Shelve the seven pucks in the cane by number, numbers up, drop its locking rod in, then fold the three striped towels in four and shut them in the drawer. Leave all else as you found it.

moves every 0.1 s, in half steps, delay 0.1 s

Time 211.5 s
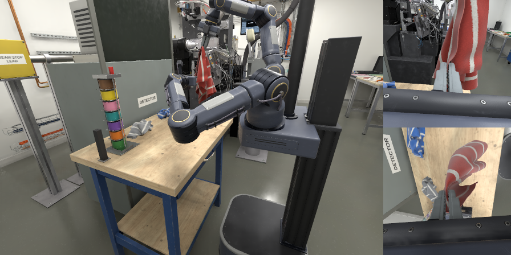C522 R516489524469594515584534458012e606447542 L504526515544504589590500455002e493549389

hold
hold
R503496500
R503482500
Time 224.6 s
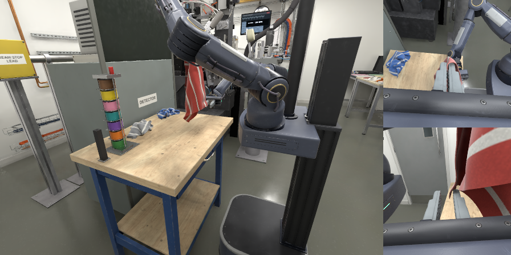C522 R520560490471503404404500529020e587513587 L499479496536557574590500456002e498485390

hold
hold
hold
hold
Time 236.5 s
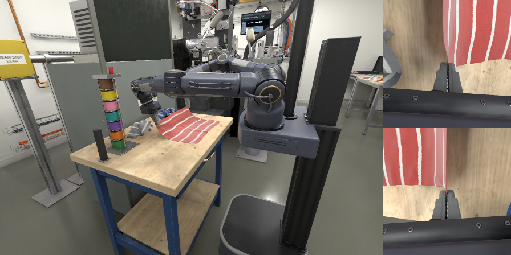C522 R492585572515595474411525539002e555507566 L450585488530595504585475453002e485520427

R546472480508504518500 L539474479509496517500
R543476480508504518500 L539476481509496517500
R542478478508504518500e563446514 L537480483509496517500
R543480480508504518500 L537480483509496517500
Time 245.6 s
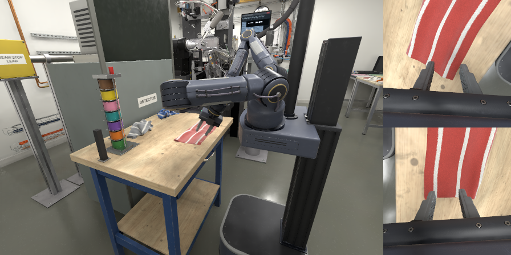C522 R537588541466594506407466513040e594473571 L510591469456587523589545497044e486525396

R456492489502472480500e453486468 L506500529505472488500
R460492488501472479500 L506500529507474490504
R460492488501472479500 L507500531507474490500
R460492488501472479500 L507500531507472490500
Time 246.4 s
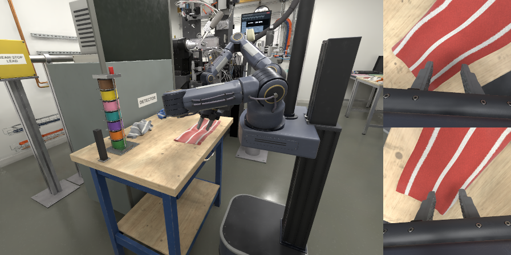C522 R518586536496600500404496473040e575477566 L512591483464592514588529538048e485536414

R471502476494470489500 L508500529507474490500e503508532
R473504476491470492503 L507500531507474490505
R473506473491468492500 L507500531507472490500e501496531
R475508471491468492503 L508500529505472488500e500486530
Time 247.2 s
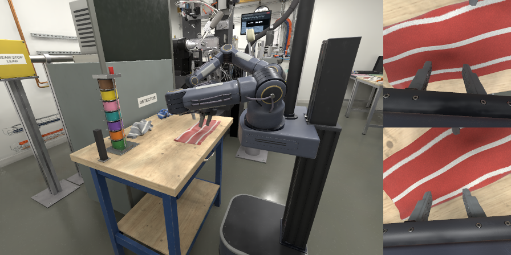C522 R506589524514598490430503429053e557495564 L515592497475596508566511574053e486538428

R479508470491470492500 L508500529507474490500
R479510470491468492505 L507500531507474490505
R478510471491468492500 L507500531505474491500
R479512473493470493500 L508502529505474491500
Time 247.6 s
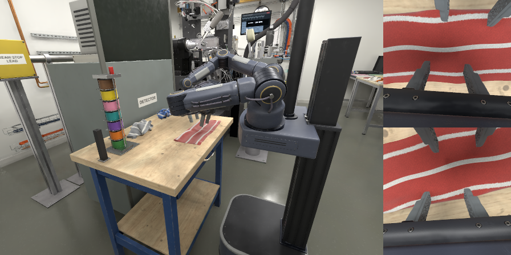C522 R501591518523597487446501416058e552501561 L516592503480598508552503585058e487540431

R488520484496482496500 L504514517504484496500e500494508
R497530494 L503530506e497494497
R501534499 L501536499
R503534500 L501534499
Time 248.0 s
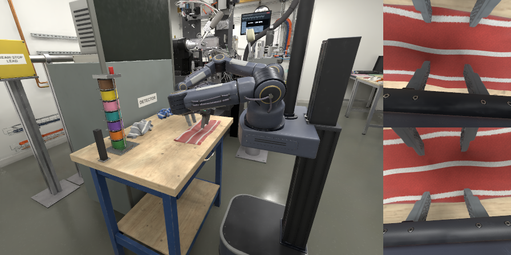C522 R499597515527595487456500410058e546507556 L517597507482598508544500590058e487540435

R501524499 L501524499
R500514500 L501516499
R501510499 L501512499
R503510500 L501510499
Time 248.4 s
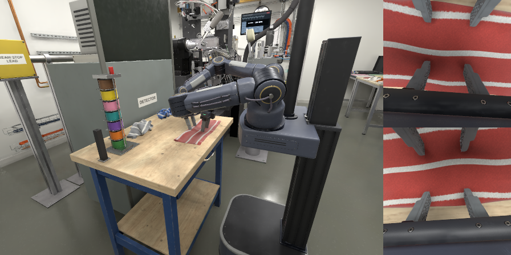C522 R499602515527596487456500410058e545511556 L517602507482598508544500590058e488543434

L500506500
hold
hold
R503502503500500500493 L501504501500500500493
R504502504500500500490 L504504504500500500490
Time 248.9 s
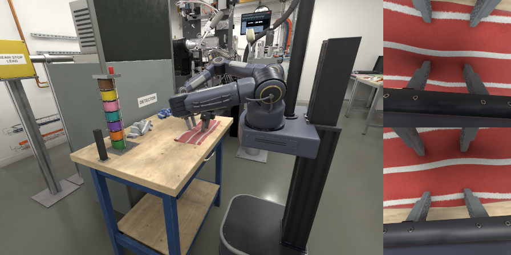C522 R499602515526596487456500410058e545511556 L517603507482598508544500590058e488543434

R505502507500500500490 L505504507500500500490
R506502508500500500490 L505504507500500500490
R507502507500500500490 L506504505
R507502507500500500490 L506504505500500500490
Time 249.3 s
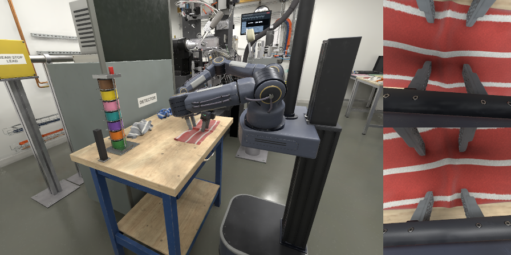C522 R499602516526596487456500410048e546511557 L517603508482598508544500590048e488543436

R507502507500500500490 L506504505500500500490e503508506
R506502505500500500490 L506504505500500500490e503512503
R505502507500500500490 L506504505500500500490
R506502505500500500490 L505504507500500500490
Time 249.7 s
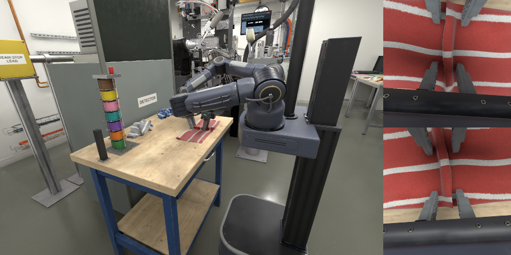C522 R500602518526596487456500410028e547511558 L518603509482598508544500590028e489544437

R507502507 L505504507
R507502507500500500494 L506504505500500500494
R506502508 L506504505
R505502507501500499495 L506504505500500500495
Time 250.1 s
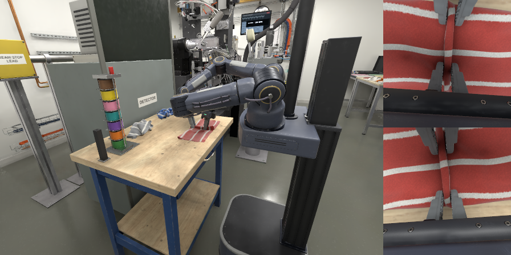C522 R500602519526596487456499410013e547510559 L518603510482598508544500590013e489544438

R506502508 L505504507
R506502508 L507504507
R506502508500502500495 L507504507
R506502508 L506504505
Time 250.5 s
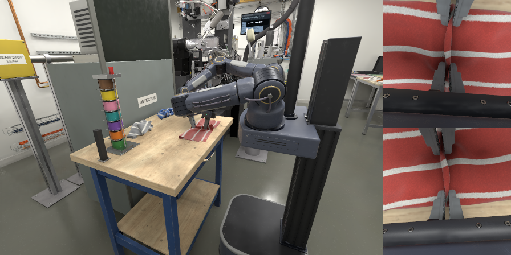C522 R501602520527596487456500410007e548510559 L519603512482598508544501590007e490544440

hold
L506504503
hold
hold
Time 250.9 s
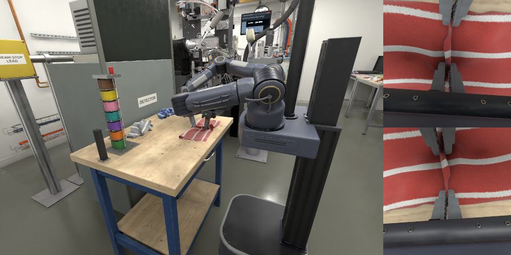C522 R501602521526596487455500410003e548510560 L519603512482598508544501590007e490544441

hold
hold
R501490501 L503492500
R501478501e504494504 L503480500
R503470500 L504472498501502499495
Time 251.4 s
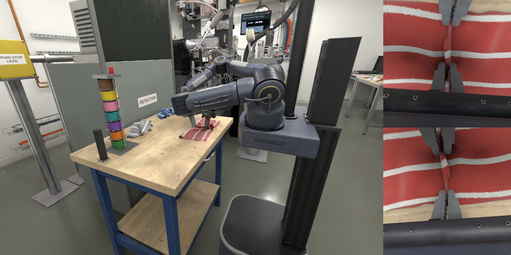C522 R502602521527595487455500410003e548510560 L519602512482598508544501590006e490543441

R504468498 L504468498
R501470499 L501470499500500500500e497490500
R501470499 L501470499e500490506
R501470499 L501470499e497488500
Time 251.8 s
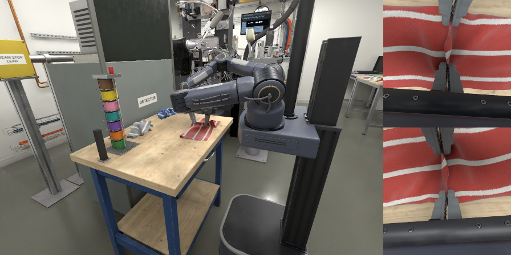C522 R502595521527596487455500411003e550506561 L519595512483598509544500590003e489540441

R501472499 L503472500e497488500
R501484499 L501484499
R501494499
hold
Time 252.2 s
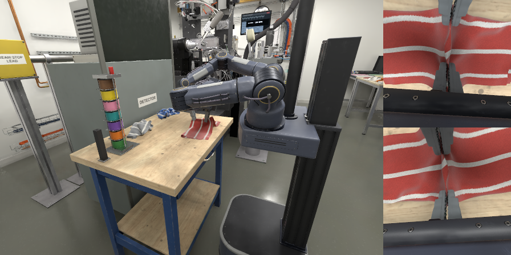C522 R502590521526596487455500410003e551503561 L520591512483598509544500590003e489538441

hold
R500472503 L500470500500502500500
R500444506501502501500 L499442501
R500432506501504501500 L499430501500504500500
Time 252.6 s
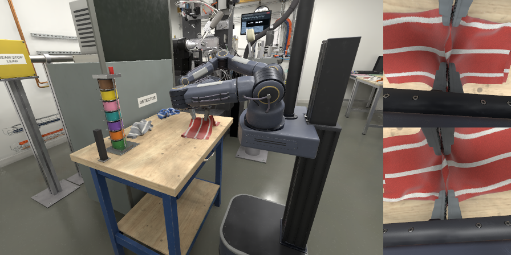C522 R501586521526596487455500411003e551502561 L519587513483598509545500589003e488536441

R500432506500504500500 L497432503500504500500e496440502
R497434506500504500500 L496432504500504500500e497440503
R499434507500506500500 L499432504500506500500e501432501
R501436514500510500500 L498436509500510500500e504430501
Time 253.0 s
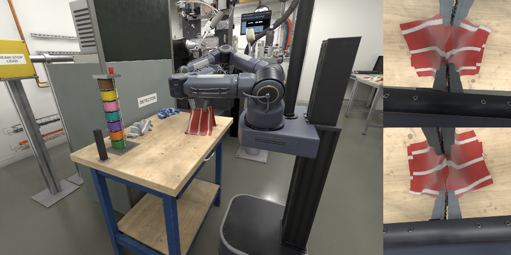C522 R501572523525596486452500412003e555494561 L518572514483598509548500588003e488524442

R502442524500516500500 L495442514500516500500e504452501
R503452538500524500500 L494452521500524500500
R505464545500530500500 L494464527500530500500
R508474548500532500500 L493474531500532500500
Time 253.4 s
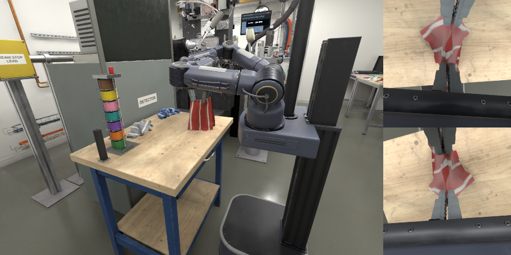C522 R501561529523596483440500420003e560488562 L517561518485598511560500580003e489513443

R508480548500534500500 L493480531500534500500
R509486546500534500500 L493486531500534500500e505506515
R509490546500532500500 L493490531501532501500e503512514
R509494546500534500500 L493494531501532501500
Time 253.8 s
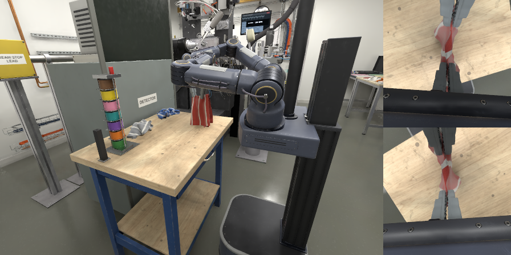C522 R503557540518596477422500437003e567485566 L515557525488598514578500563003e490512446

R512494546500534500500 L491494533500534500500
R512494546500534500500 L491496533500534500500
R510496545500534500500 L491496533501534501500
R512496543500534500500 L490494534501534501500e508510521
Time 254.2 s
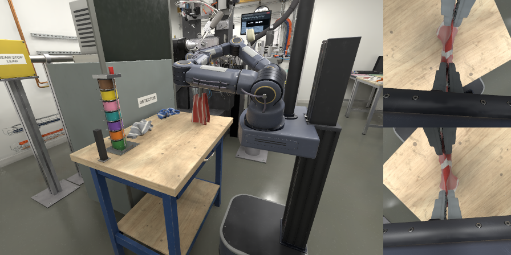C522 R505556551512596473409500459003e574483570 L513556533492598517591500541003e491512450

R512496541501532499500e525500515 L490494534500534500500
R512496541503532500500 L490496534500534500500
R512496543501534501500 L489496536500534500500
R512494541500534500500 L490496537501532501500
